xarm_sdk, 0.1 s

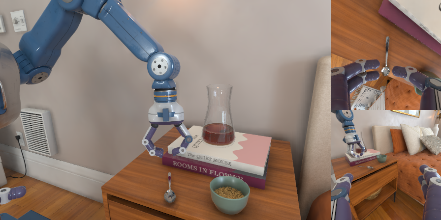R 539 -138 144, 65 74 -13, 75 -66 1, 126, tips 0 -75 146, 12 74 147, -12 74 147. L 610 218 83, 6 -13 -99, 90 43 0, 21, tips 0 20 129, 12 -18 131, -12 -18 131. Camera 844 -239 361, -44 85 -28, 89 44 -4
right.set_servo_cartesian([539.0, -137.7, 143.6, 176.3, -82.4, 52.4])
right.set_gripper_position(850)
right.move_thumb(0.0, -74.9, 145.6)
right.move_index(11.5, 73.6, 146.7)
right.move_middle(-11.5, 73.6, 146.7)
left.set_servo_cartesian([610.0, 218.2, 82.6, -179.9, 8.1, 115.7])
left.set_gripper_position(144)
left.move_thumb(0.0, 20.0, 129.3)
left.move_index(11.5, -18.5, 130.5)
left.move_middle(-11.5, -18.5, 130.5)

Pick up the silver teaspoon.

right.set_servo_cartesian([538.4, -137.6, 126.7, 176.3, -82.3, 52.5])
left.set_servo_cartesian([609.6, 218.3, 66.1, -179.9, 8.1, 115.7])
left.move_thumb(0.0, 19.6, 129.0)
left.move_index(11.5, -18.3, 130.5)
left.move_middle(-11.5, -18.4, 130.5)
